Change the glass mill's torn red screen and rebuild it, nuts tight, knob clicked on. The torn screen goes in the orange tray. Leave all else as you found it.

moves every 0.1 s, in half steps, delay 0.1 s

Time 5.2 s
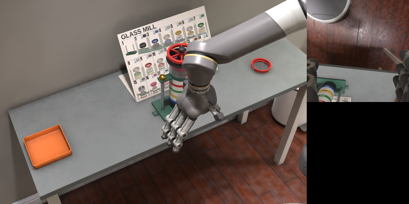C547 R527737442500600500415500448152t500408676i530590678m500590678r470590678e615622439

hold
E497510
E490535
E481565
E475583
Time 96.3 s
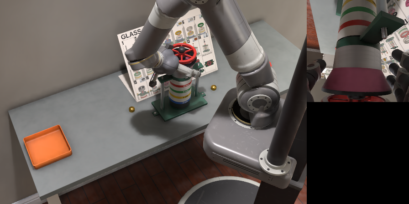C547 R521754535552564556427500568129t500423676i530575678m500575678r470575678e528625466

Rt500511500i500488500m500489500r500488500
Rt500507500i500488500m500489500r500488500
Rt500505500i500488500m500489500r500488500
Rt500505500i500488500m500489500r500488500
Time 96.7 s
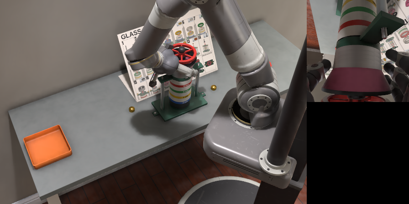C547 R521754535552564557427500568106t500434676i530561678m500563678r470562678e528625466

Rt500507500i500488500m500489500r500488500
Rt500509500i500495500m500488500r500501500
Rt500510500i500501500m500501500
Rt500508500i500495499m500496499r500494499
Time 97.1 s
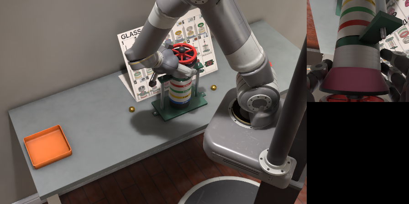C547 R521754535552564557426500568089t500439676i530550678m500551678r470552678e528625466

Rt500522498i500486498m500488498r500480498
Rt500535494i500476497m500477497r500472496
Rt500538493i500476497
Rt500540492i500474496m500474496r500471496
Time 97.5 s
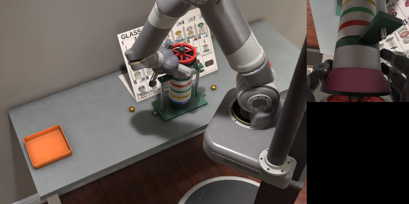C547 R521754535552564557426500568085t500443676i530549678m500551678r470552678e528625466

R503496499r500471496
R501492498
R501488498
R501484498
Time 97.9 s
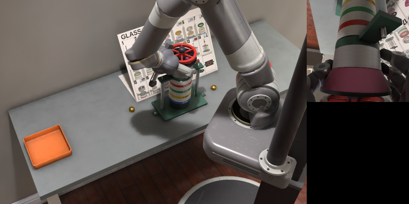C547 R521753535552564557427499568084t500444676i530549678m500551678r470552678e528625466

R500476500498500499500
R500466500497500501500
R499460497
R499464497499500502500
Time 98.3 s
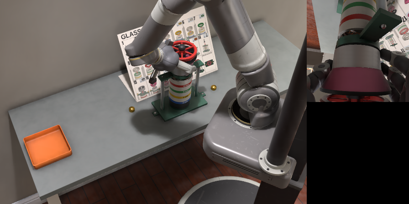C547 R521749535552565556426500568084t500443676i530549678m500551678r470551678e533623465

R498478499
hold
hold
hold
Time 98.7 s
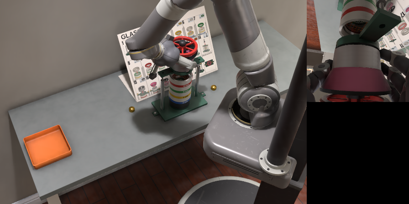C547 R521745535551566555426500568084t500443676i530549678m500550678r470551678e537621465

R499494497
R499490497
R498482493
R497478484500502500500
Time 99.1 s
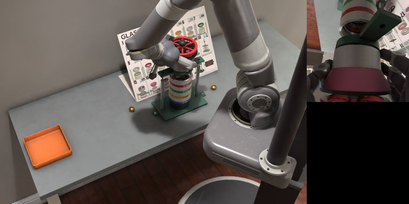C547 R521745535551566556426500568084t500443676i530549678m500550678r470551678e537621465

R496484464500504500500
R490494443498506499500
R487502419498510499500
R481510404500512500500
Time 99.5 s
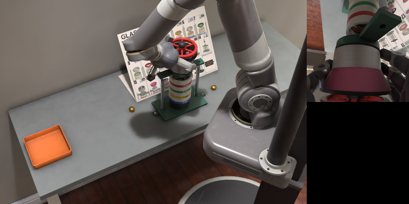C547 R520743528552566554428500570084t500443676i530549678m500550678r470551678e539620463

R478520401501514498500
R471530409501516498500
R459548424498516499500
R450564444498516499500
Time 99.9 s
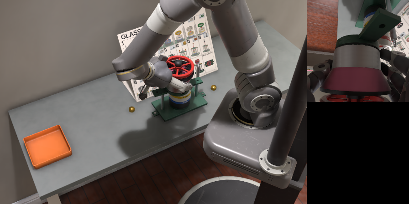C547 R515748507558565549436499576084t500443675i530548678m500550678r470551678e532623458

R444576467498516499500
R442582484499514502500
R444584497499512502500
R444584503497512501500
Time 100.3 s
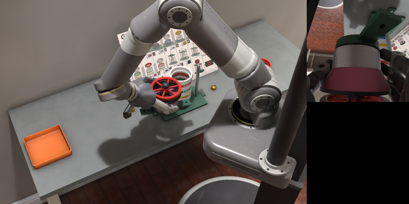C547 R503765498563565542445500583084t500443675i530548678m500550678r470551678e511636456

R442582507497512501500
R450578508499510502500
R466568505499508502500
R482558502
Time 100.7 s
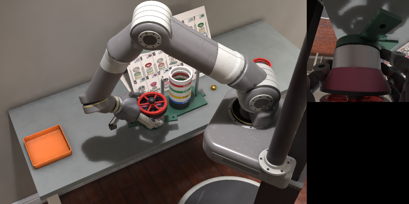C547 R491784499567565536452500588084t500443675i530548678m500550678r470551678e494655459

R493544502
R498532499
R500518500
R500508500
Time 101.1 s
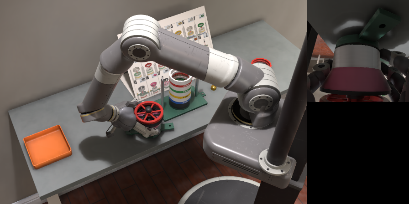C547 R489796499568565535454501589084t500443675i530548678m500550678r470551678e488665460

R498504499
R498504499499500502500
hold
hold
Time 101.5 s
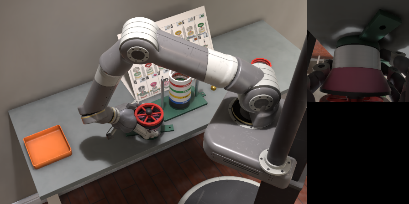C547 R489798499567566535454500589084t500443675i530548678m500550678r470551678e487666460

hold
R503504499t500527497i500484498m500483498r500481498
Rt500506500i500496500m500496500r500495500
Rt500499500i500501500m500501500r500501500
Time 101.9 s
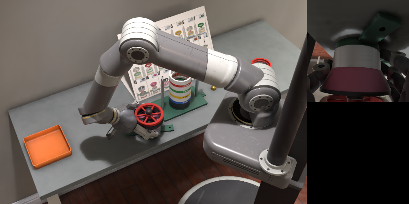C547 R489799499567566535454500589084t500443675i530549678m500550678r470551678e487666460

Rt500498500i500502500m500502500r500502500
Rt500497500i500503500m500503500r500503500
R502500501t500496500i500507500m500507500r500505500
Rt500486500i500518500m500516500r500515500
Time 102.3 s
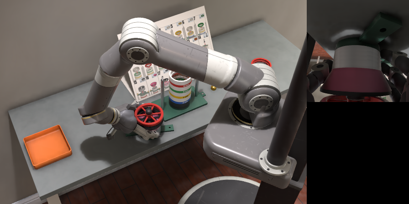C547 R489799499567566535454500589091t500440675i530552678m500554678r470555678e487666460

Rt500482500i500523500m500520500r500519500
Rt500488500i500517500m500515500r500515500
Rt500494500i500507500m500507500
Ri500501500r500502500
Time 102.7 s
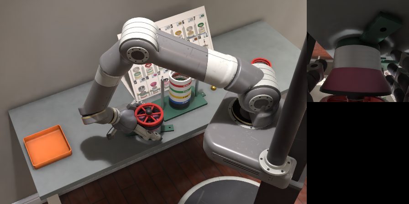C547 R489799499567566534454500589125t500425676i530573678m500573678r470573678e487666461

hold
hold
hold
R498498499
R491496495501500498500
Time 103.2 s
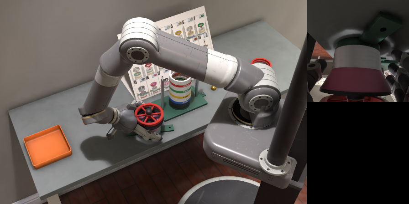C547 R489799499567566534454500589126t500424676i530574678m500573678r470573678e487666461

R484492492
R481490489503500499500
R475482487503500499500
R464470481
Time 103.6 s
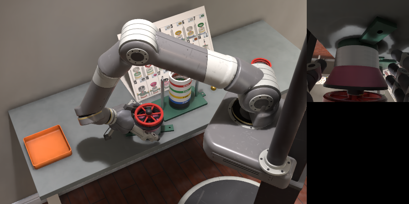C547 R486797498568565535454500589126t500424676i530574678m500573678r470573678e487667459

R458456481
R469442487496498505500
R484432497493494513500
R510424514489490519500e565406491
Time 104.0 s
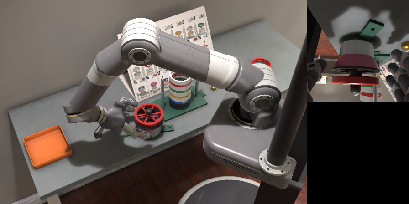C547 R478788494566566535453500588126t500424676i530574678m500573678r470573678e489662457

R530418528486488522500e584394483
R543422539482488526500e598394486
R555430549481488529500e608400494
R563436556481486529500e618410504
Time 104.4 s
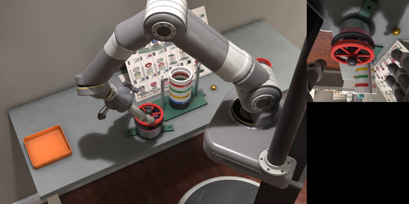C547 R483771499550580532446500584126t500424676i530574678m500573678r470574678e507640455

R573444564478486531500e624422517
R581454571476486532500e623436529
R583464576475486529500e618450544
R582472574476486525500e605464550
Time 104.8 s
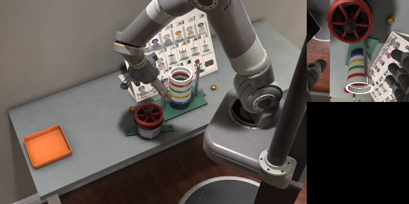C547 R498759513525594521436500577126t500424676i530574678m500573678r470574678e535622458

R575476569479486524500e583478542
R568478565479488522500e559488532
R553484549484492515500e534496525
R533490533490494509500
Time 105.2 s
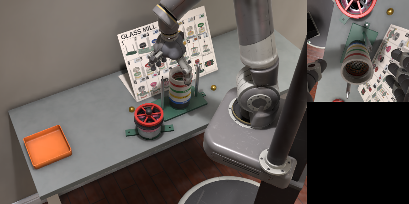C547 R515753528505600505428500570126t500424676i530574678m500573678r470574678e554616468

R515494516494496504500
R505498504
hold
R500500500
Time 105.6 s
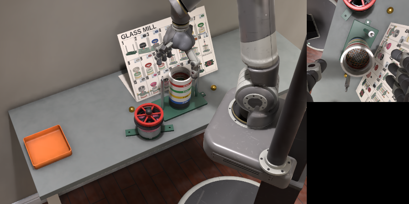C547 R519752533500600500426500568126t500424676i530574678m500573678r470574678e556616470

Rt500502500i500499500
R501506503t500506500i500495500m500496500r500496500
R506516506
R509530510i500495500m500496500r500496500
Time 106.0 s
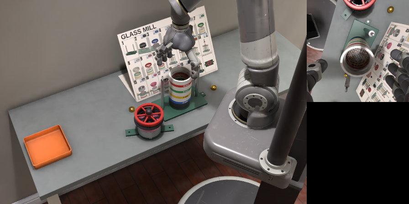C547 R520753533500600500426500568121t500427676i530571678m500572678r470572678e556616470

R512544513i500495500m500495500r500495500
R509552510
R506554506t500502500i500498500
R504546501t500499500i500499500m500499500r500499500
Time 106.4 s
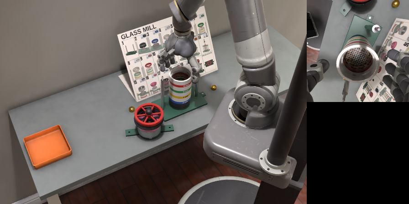C547 R522763535500600500427500568114t500430676i530566678m500567678r470567678e547619475

R500532500t500507501i500495500m500496500r500496500
R500516500t500502500i500499500m500499500r500499500
Rt500508501i500496501m500496501r500496501
R500500500t500499500i500502500m500501500r500501500
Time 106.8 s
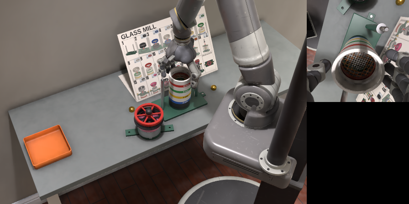C547 R522769535500600500427500568108t500433676i530563678m500565678r470565678e541621479

Ri500502500
Rt500498500i500500499m500501500r500501500
Rt500508500i500490500m500491500r500491500
Rt500512500i500488500m500489500r500489500
Rt500512499i500487500m500489499r500489499
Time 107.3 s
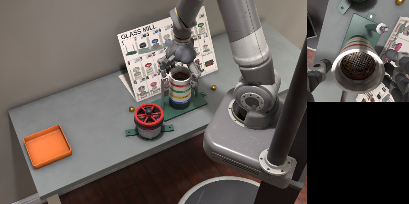C547 R522769535500600500427500568101t500436676i530559678m500561678r470561678e541621479

Ri500489500m500489499r500489499
Rt500505500i500495500m500500499r500495500
Rt500492500i500495500m500501500r500495500
Rt500496500i500499500m500499500r500500501
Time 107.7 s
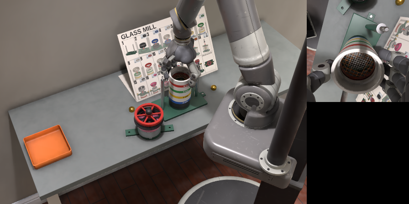C547 R522769535500600500427500568088t500443676i530548678m500555678r470550678e541621479

Rt500503500i500497500m500494500r500497500
Rt500513499i500494499m500490500r500493499
Rt500517499i500492499m500489500r500491499
hold
